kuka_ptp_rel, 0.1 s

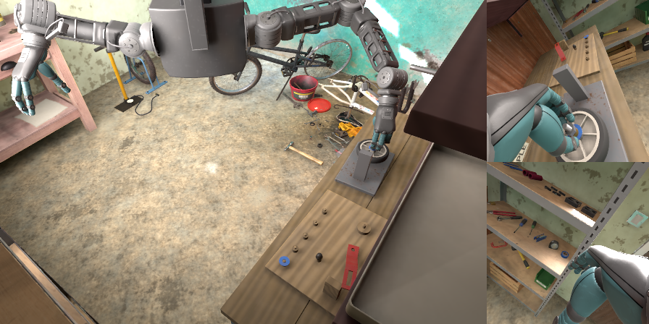R joints 2 105 28 120 87 -86 69, 454 -396 403, 9 12 -99, 85 -53 1, 96, tips 15 -12 123, 21 106 124, 4 106 125, -13 107 122. L joints 69 109 -88 102 115 -39 -35, 392 590 92, -1 -1 -100, -96 27 1, 24, tips 15 -27 124, 24 -67 125, 6 -66 125, -10 -40 66. Torso joints 460. Base. Camera 1237 128 882, -71 -1 -70, 5 100 -6

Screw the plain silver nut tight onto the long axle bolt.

L: PTP_REL {A1 -3.37, A2 0.92, A3 2.30, A4 2.61, A5 -8.24, A6 2.33, A7 13.42}
